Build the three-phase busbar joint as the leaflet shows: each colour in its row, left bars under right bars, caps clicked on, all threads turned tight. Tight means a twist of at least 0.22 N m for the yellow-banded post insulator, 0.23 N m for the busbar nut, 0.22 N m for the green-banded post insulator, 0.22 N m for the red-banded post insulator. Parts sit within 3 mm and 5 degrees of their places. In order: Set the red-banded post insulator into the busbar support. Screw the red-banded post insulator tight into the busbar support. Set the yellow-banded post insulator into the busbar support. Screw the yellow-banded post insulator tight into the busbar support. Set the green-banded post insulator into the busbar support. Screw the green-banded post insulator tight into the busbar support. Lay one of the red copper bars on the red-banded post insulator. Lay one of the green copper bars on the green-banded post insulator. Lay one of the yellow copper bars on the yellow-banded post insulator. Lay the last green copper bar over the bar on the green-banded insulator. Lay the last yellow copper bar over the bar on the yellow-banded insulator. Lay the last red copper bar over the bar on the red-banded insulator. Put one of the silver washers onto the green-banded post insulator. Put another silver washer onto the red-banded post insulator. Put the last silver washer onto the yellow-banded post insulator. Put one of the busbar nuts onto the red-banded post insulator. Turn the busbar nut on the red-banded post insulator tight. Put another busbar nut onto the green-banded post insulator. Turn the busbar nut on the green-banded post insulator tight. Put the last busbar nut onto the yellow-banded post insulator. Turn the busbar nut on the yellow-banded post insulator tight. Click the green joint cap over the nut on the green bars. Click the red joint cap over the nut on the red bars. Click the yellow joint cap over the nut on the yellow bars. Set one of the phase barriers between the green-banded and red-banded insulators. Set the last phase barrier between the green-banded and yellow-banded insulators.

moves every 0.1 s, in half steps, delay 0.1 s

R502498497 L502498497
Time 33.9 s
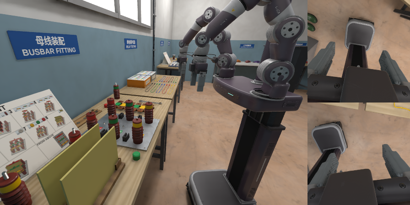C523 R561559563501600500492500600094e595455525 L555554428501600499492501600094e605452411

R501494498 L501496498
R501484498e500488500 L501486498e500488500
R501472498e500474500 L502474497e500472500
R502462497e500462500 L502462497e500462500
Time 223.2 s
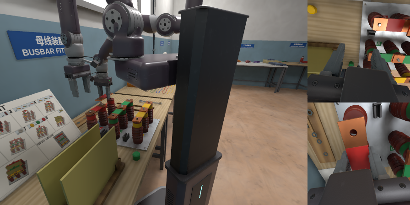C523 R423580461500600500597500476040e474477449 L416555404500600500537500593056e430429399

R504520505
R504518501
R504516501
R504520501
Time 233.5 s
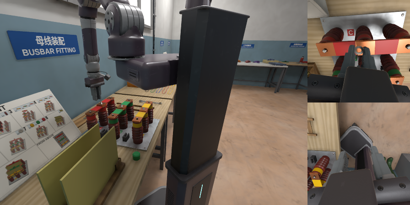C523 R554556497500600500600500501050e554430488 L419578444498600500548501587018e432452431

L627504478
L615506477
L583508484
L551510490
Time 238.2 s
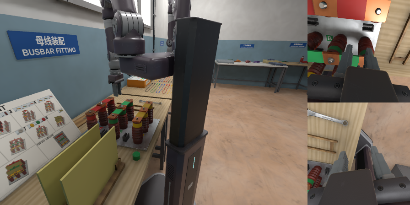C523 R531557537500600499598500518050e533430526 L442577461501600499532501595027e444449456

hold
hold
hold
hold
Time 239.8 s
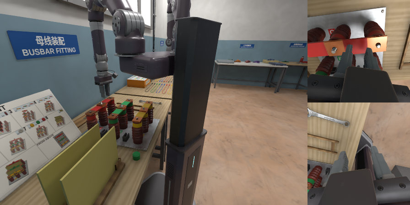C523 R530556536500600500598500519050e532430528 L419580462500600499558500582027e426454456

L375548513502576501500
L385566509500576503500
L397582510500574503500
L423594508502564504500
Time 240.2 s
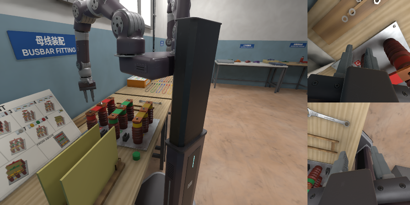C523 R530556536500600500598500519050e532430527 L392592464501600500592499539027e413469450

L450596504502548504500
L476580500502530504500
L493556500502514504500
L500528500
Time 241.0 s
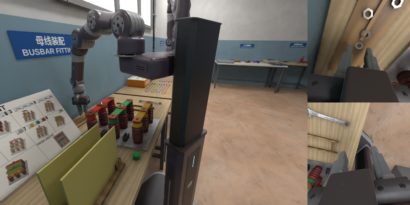C523 R530556536500600500598500519050e532430527 L380615465500600501600500501027e409496448

hold
L502498501
hold
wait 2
L502516497
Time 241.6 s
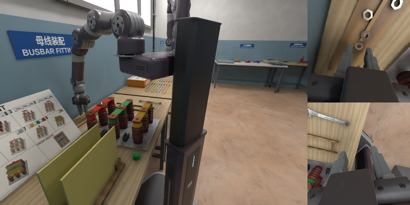C523 R530556536500600500598500519050e532430527 L380615466500600501600500501027e409496448

L502534497
L502536497
L501524498
L504512498
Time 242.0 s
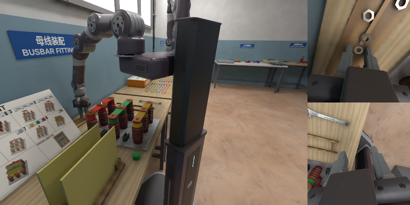C523 R530556536500600500598500519050e532430527 L380621465500600500600500501027e409502448

hold
hold
L501500498500500500489
hold
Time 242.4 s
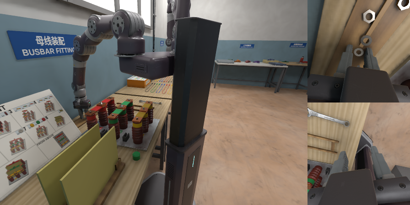C523 R530556536500600500598500519050e532430527 L380622465500600501600500501026e410503448

L501500498500500500497
hold
hold
L501478498
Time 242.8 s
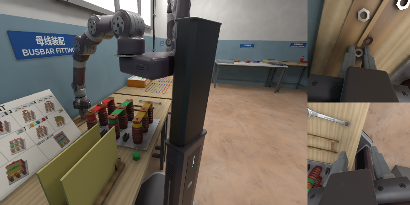C523 R530556536500600500598500519050e532430527 L380622465500600500600500501018e410503448

L504450498
L505414496
L511386495
L520370490498500499500
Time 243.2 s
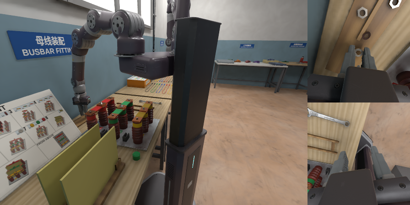C523 R530556536500600500598500519050e532430527 L381615465499600501600501501018e409492448

L534370483
L550384475
L567406465
L587438454
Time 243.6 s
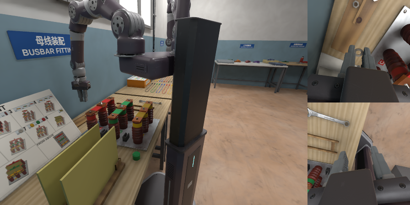C523 R530556536500600500598500519050e532430527 L387586462499600500600501501018e412464447

L602468448
L609490448
L605504450
L578510460
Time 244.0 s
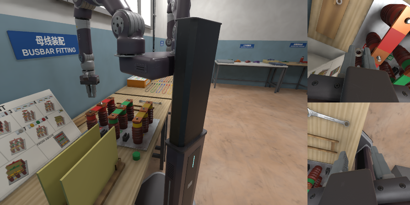C523 R530556536500600500598500519050e532430527 L408578453499600500600501501018e420452445

L549512473
L522508486
hold
hold
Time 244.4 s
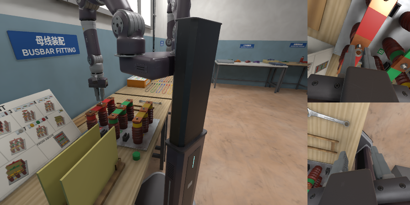C523 R530556536500600500598500519050e532430528 L420580447500600500600500501018e422453446

hold
L503510500498500499500
L503524500
L503526500
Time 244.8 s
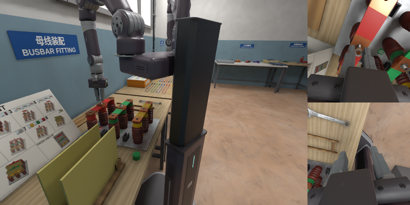C523 R530556536500600500598500519050e532430527 L420581447500600499600500501018e422454446

L501522498
L502512497
L501504498
hold
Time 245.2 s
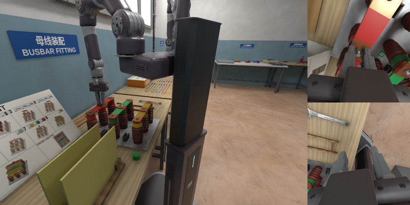C523 R530556536500600500598500519050e532430527 L420586447500600499600500501018e421458448

hold
L501498498500500500510
L501498498500500500509
hold
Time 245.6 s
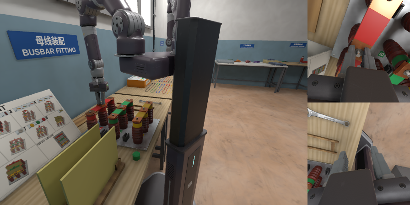C523 R530556536500600500598500519050e532430527 L420586447500600499600500501024e421459448

hold
hold
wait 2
L500478497
L500458497
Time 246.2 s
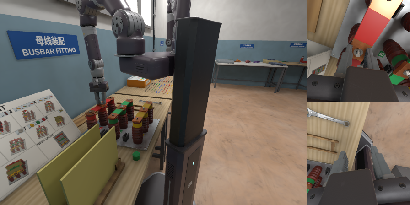C523 R530556536500600500598500519050e532430527 L420585447501600499600500501027e421458448

L501452498
L501458498
L501474498
hold
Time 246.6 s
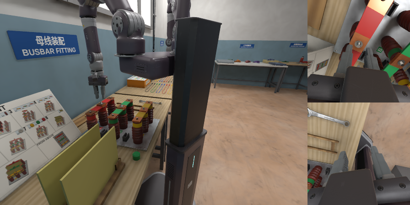C523 R530556536500600500598500519050e532430527 L420576447500600499600500501027e424450446

hold
hold
hold
hold
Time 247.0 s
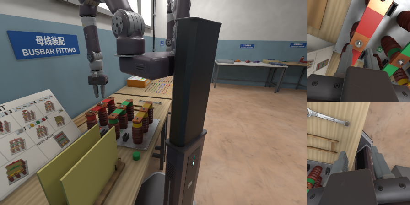C523 R530556536500600500598500519050e532430528 L420576448500600499600500501027e424449445

hold
L504500495
hold
hold
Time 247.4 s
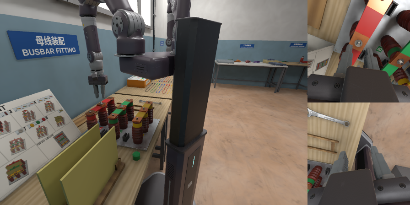C523 R530556536500600500598500519050e532430527 L420576447500600499600500501027e424449445

L500498497
hold
B500500502
B499498507
B498497514
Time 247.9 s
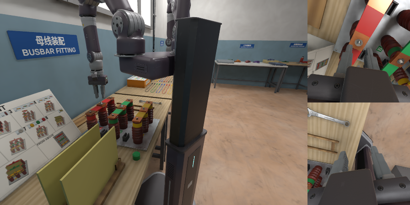C523 R530556536500600500598500519050e531430528 L420576447500600499600500502027e424449445

B497495522
B496494530
B495492538
B494490545
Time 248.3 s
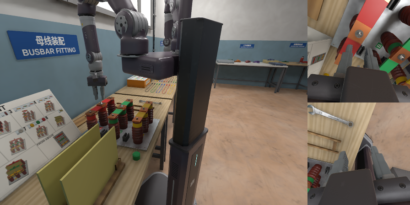C523 R526556537500600500597500525050e528430529 L421576441501600499600500508027e425449440

B493489551
B493488556
B492486563
B491485568
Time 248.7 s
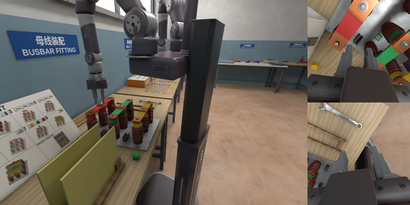C523 R513556538500600500591500541050e518430530 L427576426501600499597500525027e430449427

B491484572
B491484575
B490483579
B490482581
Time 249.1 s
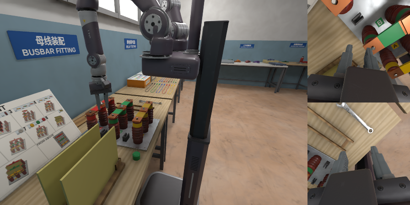C523 R497556537500600500580500560050e504430531 L438576409501600499589500546027e440449411

B490482582
B489482583
B489482584
B490481584
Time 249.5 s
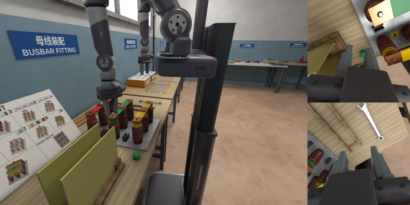C523 R480556532500600500562500578050e488430527 L454576392501600500575500566027e456449395

B490482583
B490483580
B490483577
B491484573
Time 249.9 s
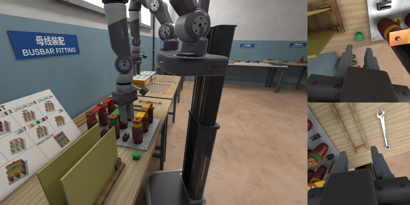C523 R465556522500600500541500591050e474430519 L474576381501600500557500582027e475449384

B491485570
B492486565
B492487559
B493488553
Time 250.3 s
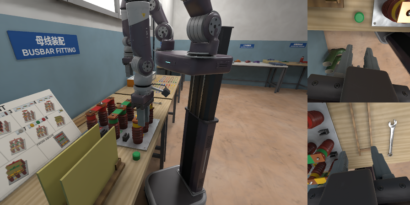C523 R454556511500600500522500598050e463430510 L492576375501600500539500592027e493449378

B494490547
B495491541
B495493533
B496495526
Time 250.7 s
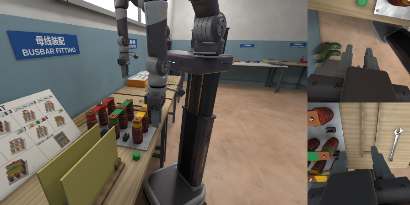C523 R448556503500600500508500600050e457430503 L504576373501600500526500597027e506449376

B498496518
B499498510
hold
hold
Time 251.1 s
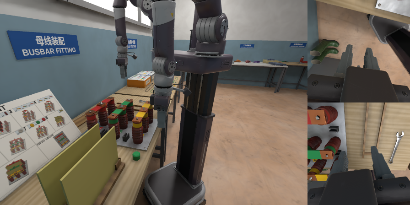C523 R447556500500600500504500600050e455430500 L509576373501600500521500598027e511449376

hold
hold
hold
R502506501e498508499 L502506501e500508500
R502520501e498522499 L502520501e500522500
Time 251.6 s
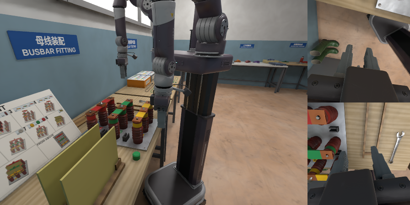C523 R447556500500600500504500600050e455430500 L509576373501600500521500598027e511449376

R503536500e500538500 L503536500e498538499
R503548500e501550498 L501548498e498548499
R503554500e500556500 L502554501e497554498
R504550501e500552500 L502550501e498550499
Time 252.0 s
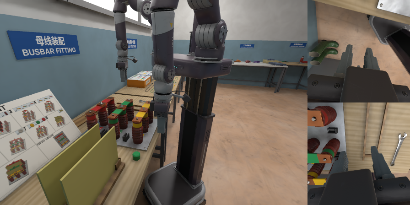C523 R446564500500600500504500600050e455438500 L508584373501600500521500598027e511456376

R502542501e500544500 L503542500e502544501
R502532501e500534500 L503530500e503532502
R504518501e501520498 L502516501e504520505
L502504501e502506501
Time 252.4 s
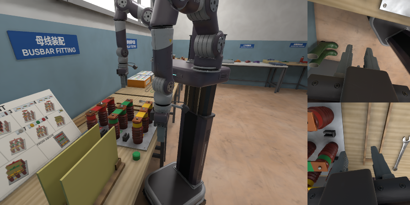C523 R447574500500600500504500600050e455447500 L509593373501600500521500598027e511466376

hold
hold
hold
R500498500
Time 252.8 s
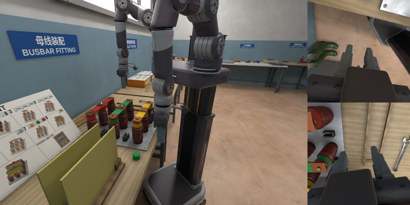C523 R447574500500600500504500600050e455448500 L508594373501600500521500598027e511466376

hold
hold
R503500502
R503498502502500501500
R502498501e496500499
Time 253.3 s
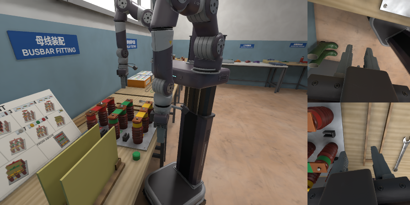C523 R447574500500600500504500600050e455448500 L508594373501600500521500598027e511467376

R502498501e500502500
R496500499e493504500
R480504493500498500500
R459508485502492501500
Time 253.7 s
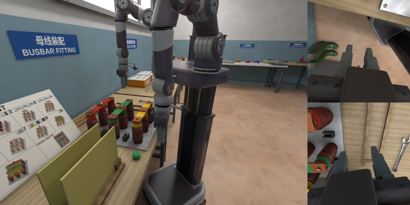C523 R446574501500600500504500600050e455448500 L509594373501600500521500598027e511466376

R433512474502478501500
R410516464500464500494e456528468
R396524460498446499500
R377526446496426499487
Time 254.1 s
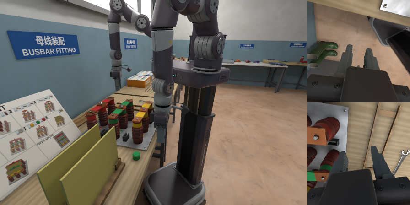C523 R434577497499600503491497600050e447451495 L508594373501600500521500598027e511467376

R374532439496418499500
R386538450497424500493
R393544457499428502500
R398552461500428503496
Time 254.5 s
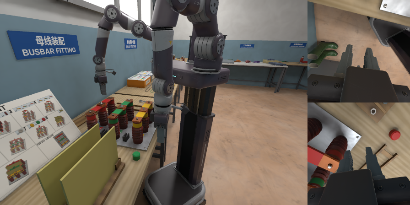C523 R409584486501600500441501581030e439464488 L508594373501600500521500598027e511466376

R407564465499428504500
R419576469498432503500
R439584478499448504500
R462582488500464503500
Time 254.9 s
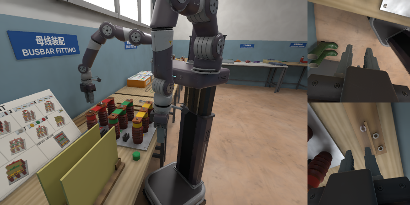C523 R388598477501600500409501541026e431487484 L508594373501600500521500598027e511466376

R482564494500480503500
R496542499
R502520501
R502504501
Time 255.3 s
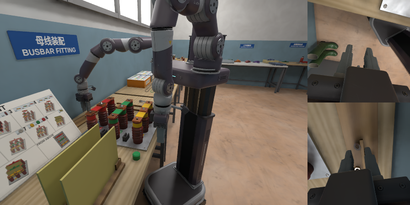C523 R382612475501600500403501525026e430505483 L508594373501600500521500598027e511466376

hold
hold
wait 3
R503496500
hold
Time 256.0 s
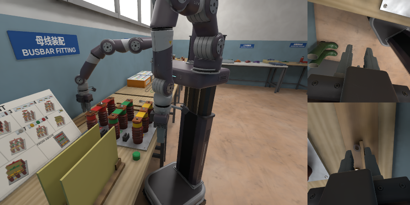C523 R382613476500600500403500525026e430506483 L508594373501600500521500598027e511466376

R503498500
hold
hold
R501498506500514500500
R498500513500536500500
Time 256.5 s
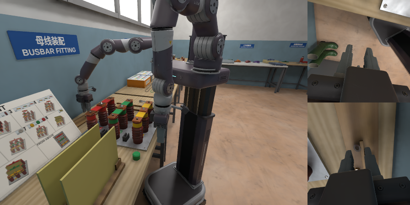C523 R382613475500600500403500526026e430506483 L508594373501600500521500598027e511466376

R494500518500566500500
R493500520500590500500
R493500520500604500500
R494502518500606500500
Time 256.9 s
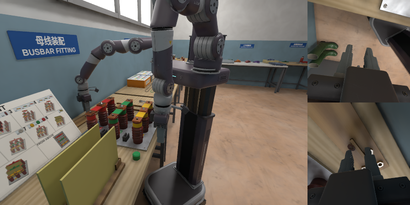C523 R381613479500600500424500565026e430507485 L508594373501600500521500598027e511466376

R493502517499606502500
R494502518500606500500
R494500518498588499500
R496500516498564499500
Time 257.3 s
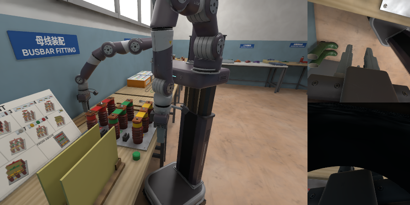C523 R379614483500600500501500600026e430509488 L508594373501600500521500598027e511466376

R496500512500538500500
hold
hold
hold
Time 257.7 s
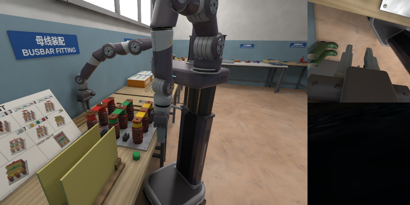C523 R378614485500600500524500597026e430511489 L508594373501600500521500598027e511466376

hold
hold
R506496499
hold
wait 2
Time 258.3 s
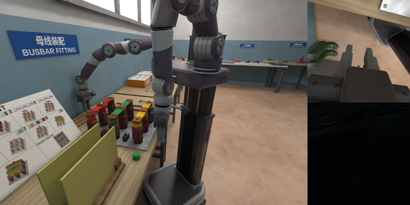C523 R378614485500600500524500597026e430511489 L508594373501600500521500598027e511466376

R505498494499478502500
R511498485499454502500
R511496481502426501500
R513496482502404501500
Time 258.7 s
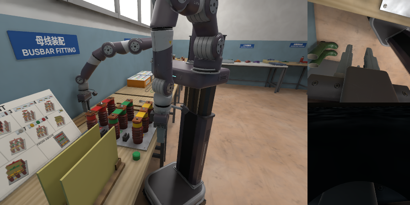C523 R379614483500600500501500600026e430510488 L508594373501600500521500598027e511466376

R513496482502396501500
R513498482502394501500
R511498481500392500500
R511496481500398500500
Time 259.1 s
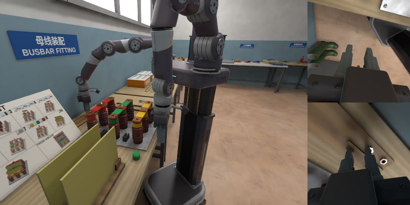C523 R381614479500600500431500572026e430508485 L508594373501600500521500598027e511466376

R513496482500418500500
R512498484500444500500
R507498490499470502500
hold
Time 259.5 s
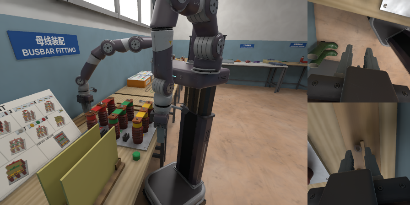C523 R383614475500600500403500526026e430507483 L508594373501600500521500598027e511466376

hold
hold
R503498500
R502500497
hold
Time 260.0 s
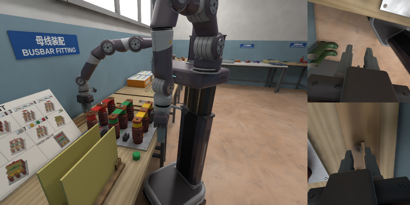C523 R383614475500600499403500524026e430506483 L508594373501600500521500598027e511466376

R501498498
hold
hold
R502496501503500500500
R500496500
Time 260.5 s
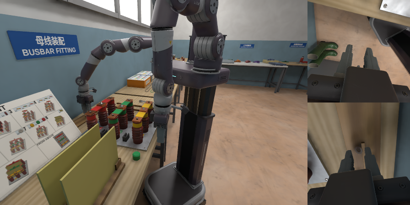C523 R383614475500600499403500524026e431507483 L508594373501600500521500598027e511466376

R500498500500500500500
hold
R503498500
hold
